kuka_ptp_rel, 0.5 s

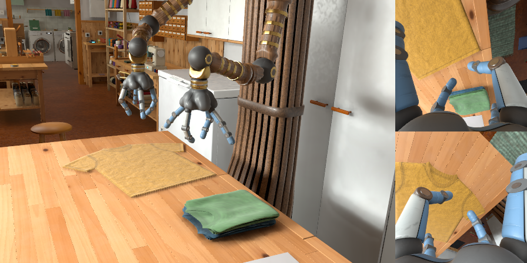R joints 34 52 -99 91 51 -83 -101, 612 -53 1016, 0 0 -100, -96 29 0, 58, tips 0 -41 179, 141 0 162, 0 37 179, -141 0 162. L joints 17 9 0 98 0 -107 5, 582 387 1016, 0 -1 -100, -93 -36 0, 45, tips 0 35 177, 143 0 159, 0 -30 176, -144 0 159. Torso joints 680. Base. Camera 1319 1535 1440, -52 -81 -28, -85 53 3

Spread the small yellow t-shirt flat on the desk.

R: PTP_REL {A1 -1.19, A2 0.49, A3 -1.06, A4 -0.64, A5 0.50, A6 0.91, A7 -4.84}
R: GRIP(55.1)
R: SET_thumb({thumb_x 0.0, thumb_y 1.8, thumb_z 0.9})
R: SET_index({index_x -2.0, index_y 0.0, index_z 2.2})
R: SET_middle({middle_x 0.0, middle_y 0.2, middle_z 0.5})
R: SET_ring({ring_x 1.9, ring_y 0.0, ring_z 2.1})
L: PTP_REL {A1 -0.03, A2 -0.80, A3 -0.82, A4 0.01, A5 -0.36, A6 0.93, A7 -5.16}
L: GRIP(56.3)
